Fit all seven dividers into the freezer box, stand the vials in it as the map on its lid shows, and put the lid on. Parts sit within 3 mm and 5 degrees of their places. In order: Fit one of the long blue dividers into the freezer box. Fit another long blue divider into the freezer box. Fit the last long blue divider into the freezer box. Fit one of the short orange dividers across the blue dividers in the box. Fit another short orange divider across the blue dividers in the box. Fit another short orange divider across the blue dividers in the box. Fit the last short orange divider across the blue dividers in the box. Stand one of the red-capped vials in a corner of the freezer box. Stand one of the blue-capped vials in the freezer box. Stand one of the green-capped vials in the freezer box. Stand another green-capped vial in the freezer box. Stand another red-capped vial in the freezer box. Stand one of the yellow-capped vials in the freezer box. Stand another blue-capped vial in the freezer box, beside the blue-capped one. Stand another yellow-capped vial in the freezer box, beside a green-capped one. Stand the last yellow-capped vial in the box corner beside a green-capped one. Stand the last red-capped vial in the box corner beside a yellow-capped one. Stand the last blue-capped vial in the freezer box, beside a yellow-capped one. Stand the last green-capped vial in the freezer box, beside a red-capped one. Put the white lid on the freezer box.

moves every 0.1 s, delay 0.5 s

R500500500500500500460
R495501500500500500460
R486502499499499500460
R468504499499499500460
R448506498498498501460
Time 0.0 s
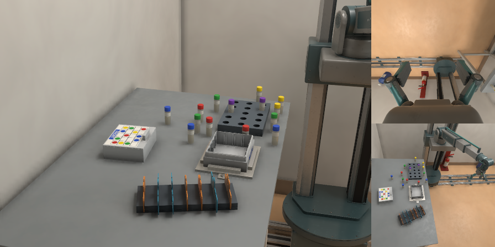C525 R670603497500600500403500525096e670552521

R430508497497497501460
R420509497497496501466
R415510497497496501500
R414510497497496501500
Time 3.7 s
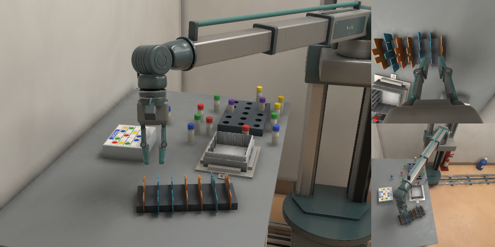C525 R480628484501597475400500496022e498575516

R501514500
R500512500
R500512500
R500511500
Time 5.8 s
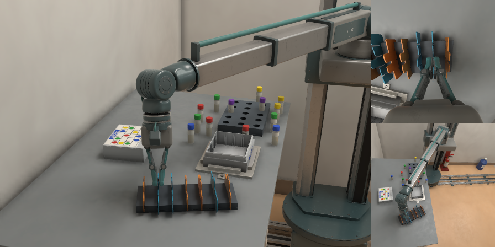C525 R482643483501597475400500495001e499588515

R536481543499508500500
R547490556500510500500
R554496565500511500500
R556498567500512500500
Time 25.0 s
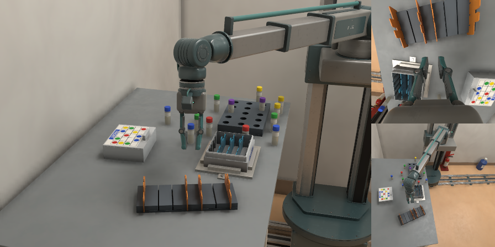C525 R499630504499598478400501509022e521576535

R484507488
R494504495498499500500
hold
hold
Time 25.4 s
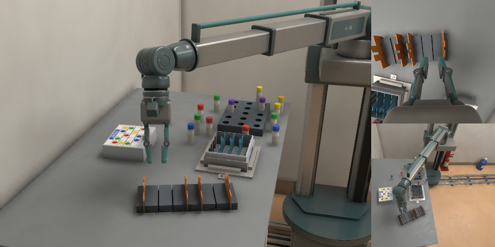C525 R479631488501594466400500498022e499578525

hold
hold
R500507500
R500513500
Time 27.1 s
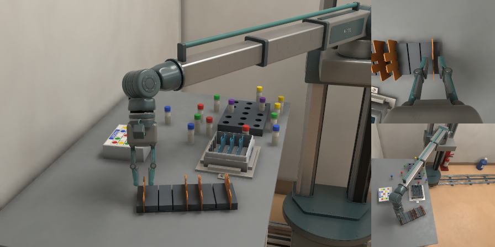C525 R473643483502593462400500495022e491590521

hold
hold
hold
hold
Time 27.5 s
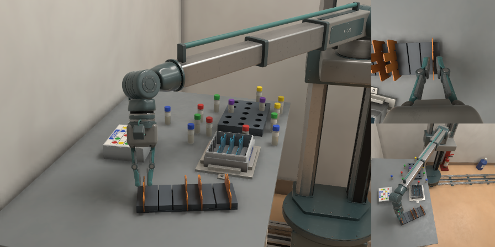C525 R473643483502593462400500495009e491590521

R500491500
R500480500
R500466500
R502458502500499500500
R511460511500494500500
R523468523500487500500
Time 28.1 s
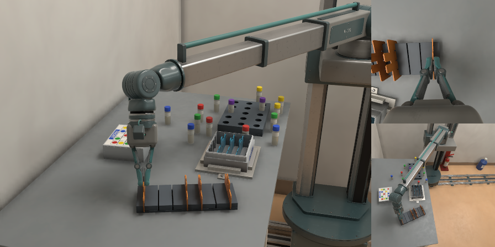C525 R473643483502593462400500495001e491590521

R540481539500477500500
R552489551500469500500
R560496559500464500500
R563498562500463499500
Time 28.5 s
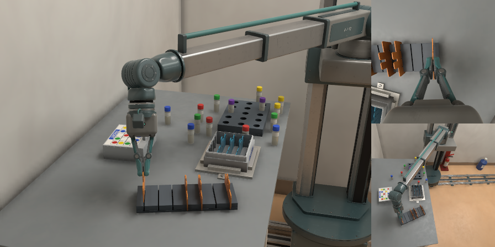C525 R473634483502593462400500495001e491582521

R564500563501462499500
R564500562501462499500
R564500562500462500500
R564500562500462500500
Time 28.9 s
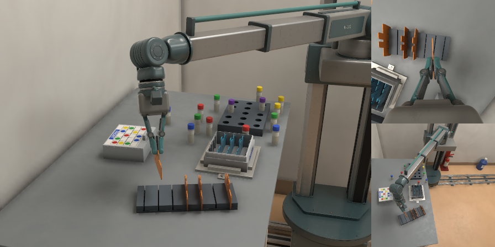C525 R484626494509593464403500474001e497574531

R561500561500463500500
R557500557501466499500
R545500546501472499500
R532500533501480499500
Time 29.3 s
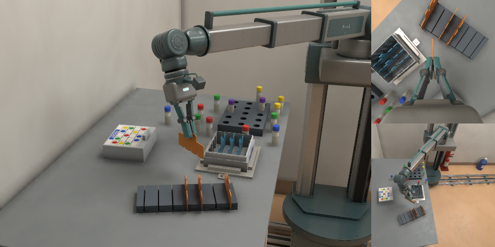C525 R504625515524593471423500436001e510574547

R517500518
R507500508500495500500
hold
R500500500
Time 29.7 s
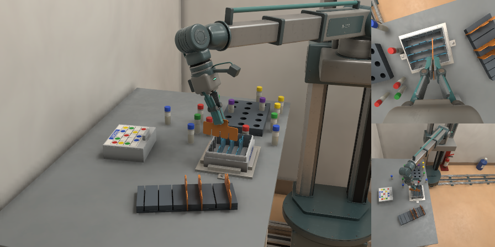C525 R524625536533593483456499410001e524574561

hold
hold
R500507500
R499515501
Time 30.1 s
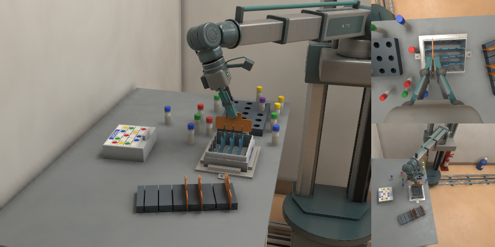C525 R532625544536593489472500404001e531575566

R499524501
R499529501
R500532500
R500531500
R500526500
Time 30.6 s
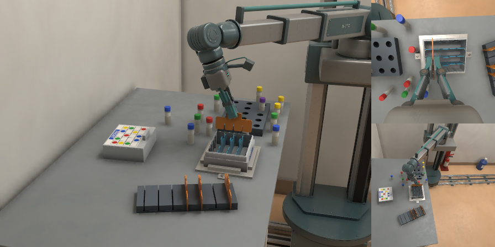C525 R532626545536593489472500404001e531575566

R500518500500500500510
R500510500
hold
hold
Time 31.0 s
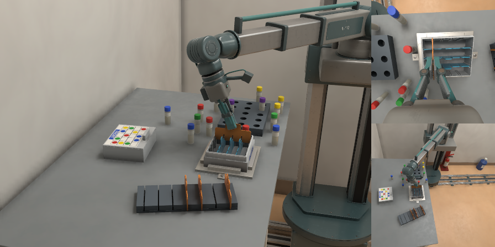C525 R532636545536593489472500404001e531582566

hold
hold
R500492500
R500483500500500500506
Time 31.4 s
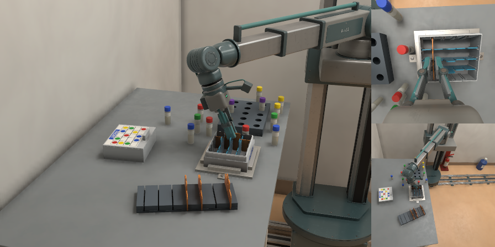C525 R532642545536593489472500404014e531589566

R500472500
R499466498501501501500
R494469489501506502500
R488476477502513504500
R478485460503523506500
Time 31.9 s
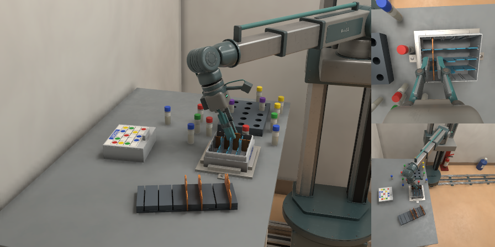C525 R532641545536593489472500404016e531589566

R470491446505531508500
R464496437506536509500
R461499433507539510500
R461500432508540509500
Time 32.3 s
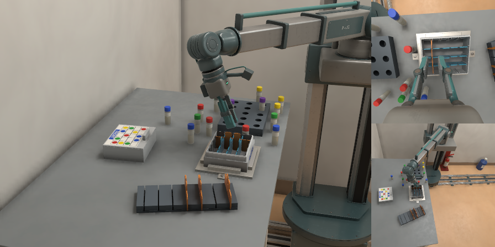C525 R531631543534593489469500405022e531580566

R461500432509541508500
R461500432510540507500
R462502433511540506500
R464507436511538504500
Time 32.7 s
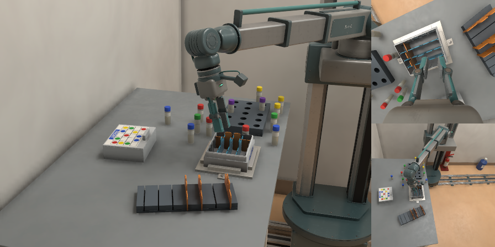C525 R522628526521596485439501421022e529575554

R468512443510535503500
R476517459507525502500
R485518475504516501500
R494513489
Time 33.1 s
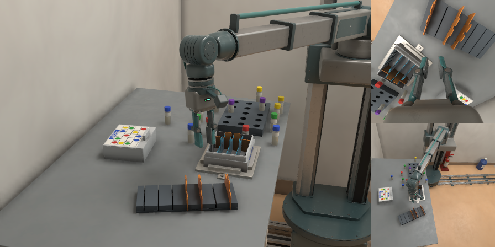C525 R509628503506599489410501456022e524573530

R498506496501503500500
hold
hold
hold
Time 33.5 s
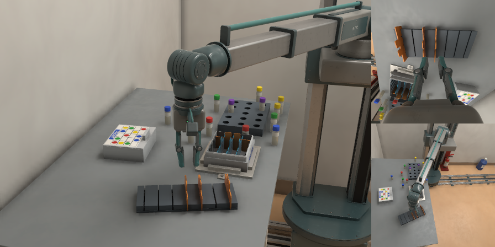C525 R500632485500600499400500491022e517575506

R500506500
R500512499
R500514499
R500512499
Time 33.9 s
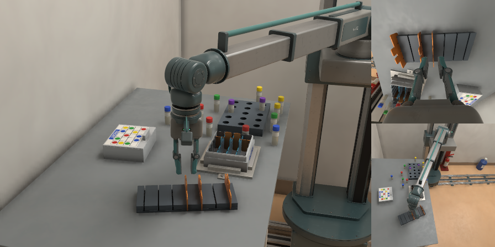C525 R499634483500600500400500496022e515578502

R500510500
R500510500
R500508500
hold
hold
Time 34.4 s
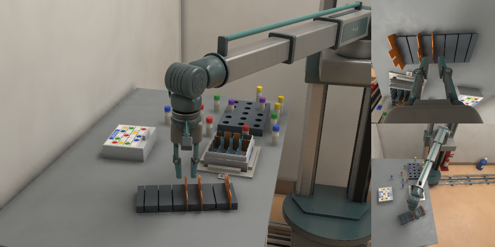C525 R499637483500600500400500495022e515581502

R500500500500500500478
hold
hold
hold
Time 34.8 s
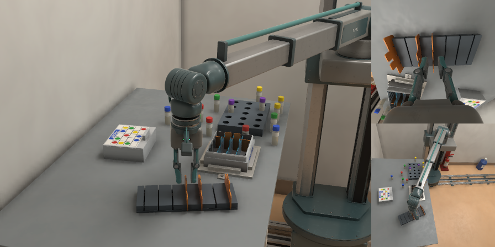C525 R499640483500600500400500495022e515584502

hold
hold
hold
hold
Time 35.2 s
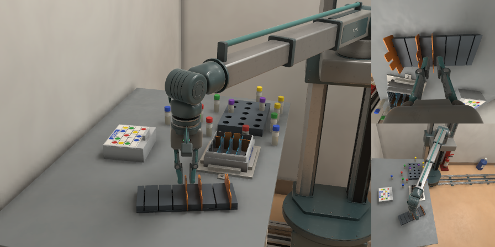C525 R499641483500600500400500495010e515584502

R500491500
R500481500
R500467500
R502459503500498500500
R508461512500492500500
R516469525500484500500
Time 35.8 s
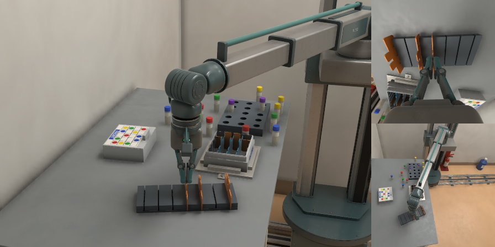C525 R499641483500600500400500495001e515584502

R527481543500472500500
R535489556500463500500
R541495565500457500500
R543498568500455500500
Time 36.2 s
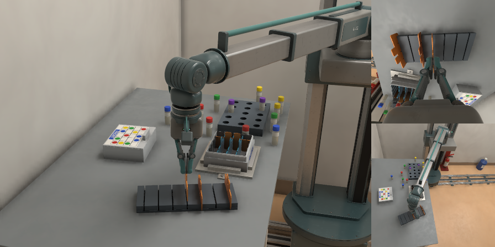C525 R499632483500600500400500495001e515576502

R544500569500455500500
R543500568500455499500
R542500567501456499500
R539500562501458500500
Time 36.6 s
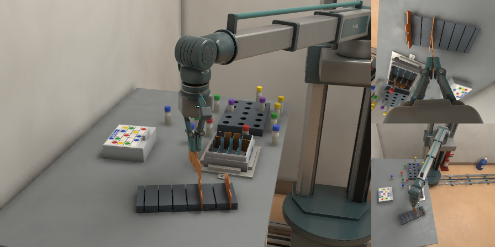C525 R506624495500600500405500469001e522569513

R532500550501466500500
R523500535500476500500
R512500520500487500500
R505500508500494500500
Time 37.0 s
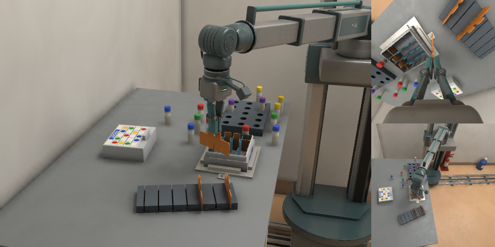C525 R519623518500600500432499427001e536569536

hold
R500500500
hold
hold
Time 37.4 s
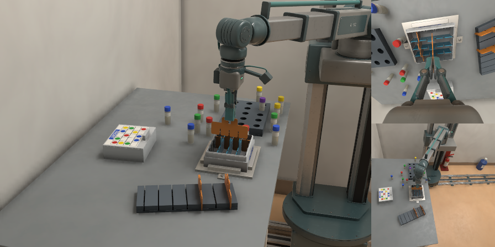C525 R530623536500600500467500406001e548569554

R500507500
R500514500
R500521500
R500525500
R500527500
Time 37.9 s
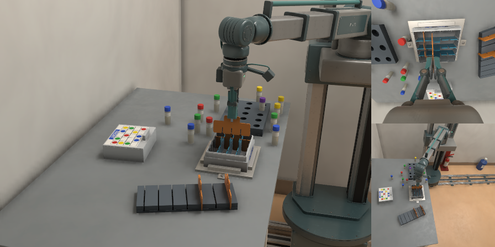C525 R531623538500600500472500404001e549569556

R500527500
R500522500
R500516500500500500510
R500509500
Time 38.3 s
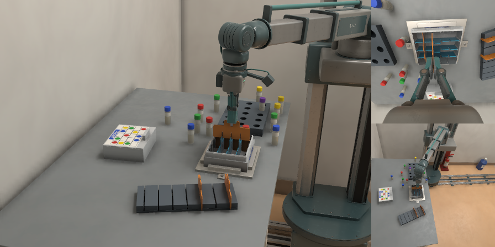C525 R531628538500600500472500404001e549572556

hold
hold
hold
hold
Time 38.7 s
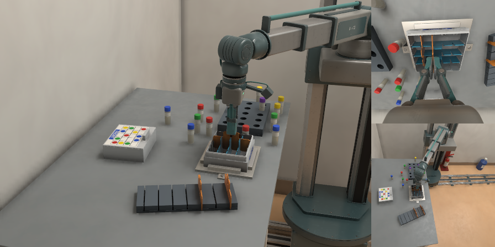C525 R531636538500600500472500404001e549580556

R500493500
R499487498500501500500
R495486488500507500500
R488490475500516500506
R480495458500528500500
R473498445500537500500
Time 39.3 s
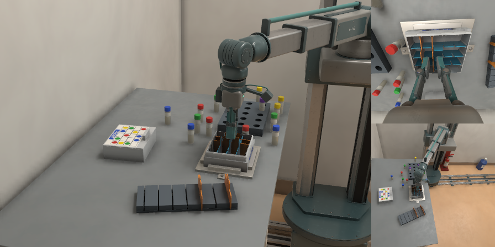C525 R531638538500600500472500404016e549582556

R470499436500542500500
R468500432500544500500
R468500432500545500500
R468500432500545500500
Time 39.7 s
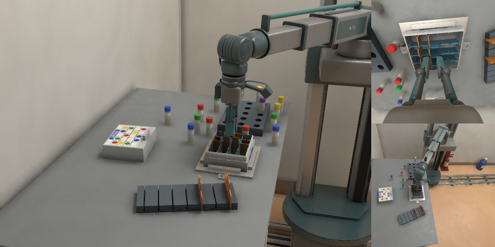C525 R530634535500600500466500406016e548578553

R469500434499545500500
R470501437499542500500
R475502450499534500500
R483503464500525500500
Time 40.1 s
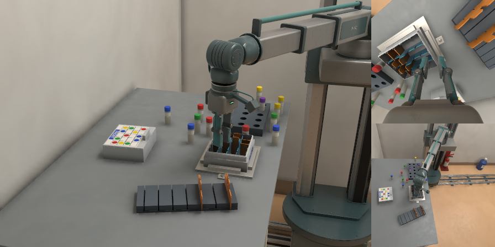C525 R521633515500600500429500429022e538578534

R491502480500514500500
hold
hold
hold
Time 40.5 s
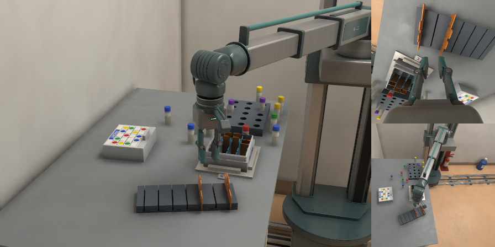C525 R512633493500600500404500473022e528578512

R500500500
hold
R500503500
R500509500
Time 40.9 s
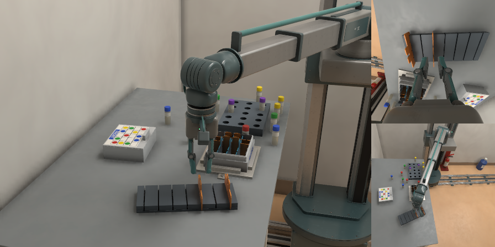C525 R507634483500600500400500495022e523578503

R500513500
R500513500
R500511500
R500511500
R500509500
R500506500
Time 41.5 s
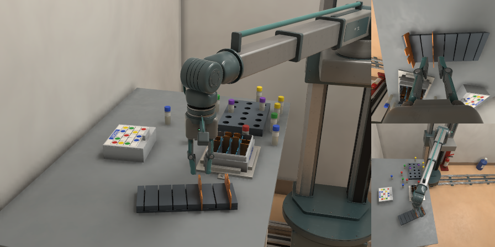C525 R507635483500600500400500495022e523579503

hold
R500501500500500500478
hold
hold
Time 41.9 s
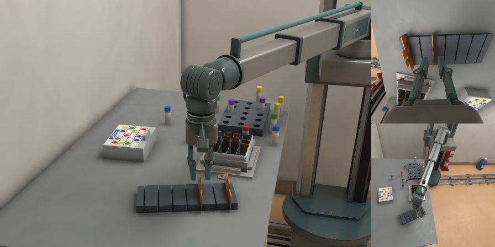C525 R507639483500600500400500495022e523583503

hold
hold
hold
hold
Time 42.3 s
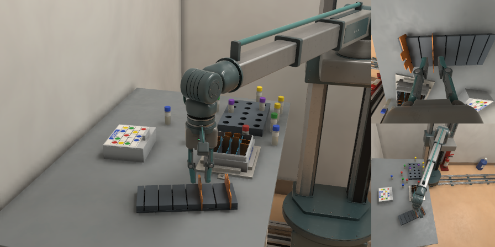C525 R507641483500600500400500495022e523584503

hold
R500491500
R500481500
R500467500
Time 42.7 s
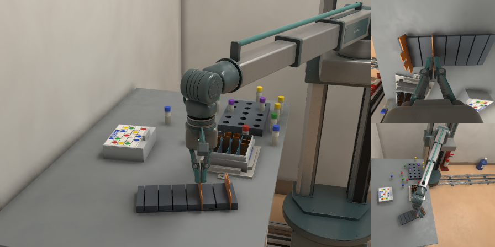C525 R507641483500600500400500495002e523584503

R501460502500499500500
R505462510500492500500
R511469522500484500500
R519481538500472500500
R525489549500464500500
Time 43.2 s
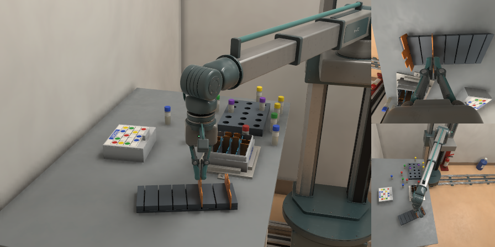C525 R507637483500600500400500495001e523582503

R528494556500458500500
R529498559500456500500
R529499560500456500500
R529500559500456500500
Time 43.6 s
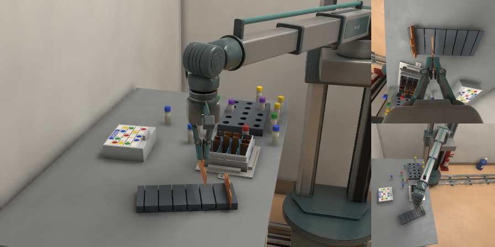C525 R509625487500600500401500484001e524571505

R529500558501456500500
R527500555501458500500
R522500546501466500500
R516500533500475500500
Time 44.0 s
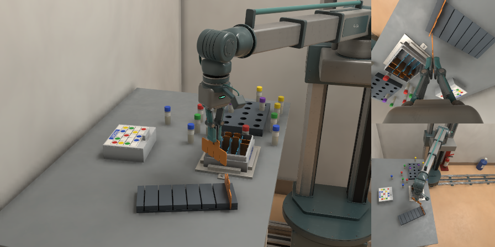C525 R518623506500600500419500442001e533569522

R510500519500485500500
hold
hold
hold
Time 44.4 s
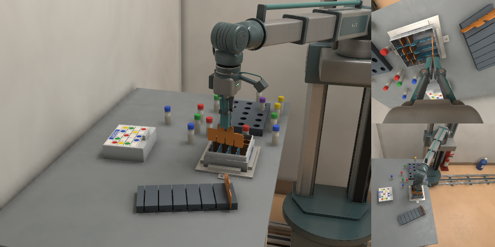C525 R527623525500600500456500410001e543569541

hold
R500507500
R500514500
R500521500
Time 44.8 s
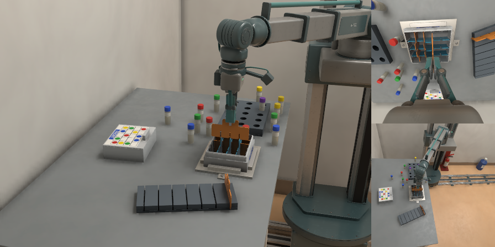C525 R530623532500600500472500404001e547569550

R500525499
R500527500
R500526500
R500522500
R500516500500500500510
